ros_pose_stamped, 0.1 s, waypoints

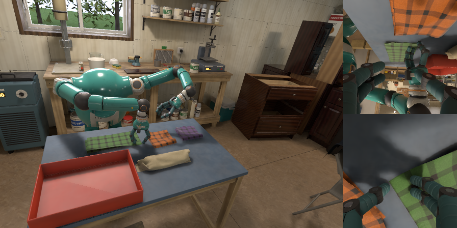R 493 150 18, -2 -5 -100, -40 -92 6, 33, tips 0 -25 145, 12 25 147, -12 25 147. L 429 298 147, 1 -81 -59, 100 2 0, 49, tips 0 34 146, 12 -33 147, -12 -32 147. Base. Camera 1376 -113 689, -79 40 -46, 40 91 11
right_pose: {position: {x: 0.4935, y: 0.1498, z: 0.0177}, orientation: {x: 0.979, y: -0.204, z: -0.003, w: 0.028}}
right_gripper: {position: 0.0334}
right_thumb: {thumb_x: 0.0000, thumb_y: -0.0254, thumb_z: 0.1450}
right_index: {index_x: 0.0115, index_y: 0.0251, index_z: 0.1469}
right_middle: {middle_x: -0.0115, middle_y: 0.0250, middle_z: 0.1468}
left_pose: {position: {x: 0.4289, y: 0.2984, z: 0.1473}, orientation: {x: 0.624, y: 0.638, z: -0.317, w: 0.321}}
left_gripper: {position: 0.0492}
left_thumb: {thumb_x: 0.0000, thumb_y: 0.0336, thumb_z: 0.1455}
left_index: {index_x: 0.0115, index_y: -0.0329, index_z: 0.1466}
left_middle: {middle_x: -0.0115, middle_y: -0.0324, middle_z: 0.1467}
base: {forward: 0.0000, left: 0.0000, turn_left: 0.000}

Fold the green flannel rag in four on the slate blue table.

right_pose: {position: {x: 0.4932, y: 0.1507, z: 0.0148}, orientation: {x: 0.979, y: -0.204, z: -0.004, w: 0.031}}
right_gripper: {position: 0.0339}
right_thumb: {thumb_x: 0.0000, thumb_y: -0.0267, thumb_z: 0.1457}
right_index: {index_x: 0.0115, index_y: 0.0241, index_z: 0.1469}
right_middle: {middle_x: -0.0115, middle_y: 0.0248, middle_z: 0.1468}
left_pose: {position: {x: 0.4293, y: 0.2986, z: 0.1472}, orientation: {x: 0.627, y: 0.640, z: -0.311, w: 0.317}}
left_gripper: {position: 0.0495}
left_thumb: {thumb_x: 0.0000, thumb_y: 0.0335, thumb_z: 0.1456}
left_middle: {middle_x: -0.0115, middle_y: -0.0326, middle_z: 0.1468}
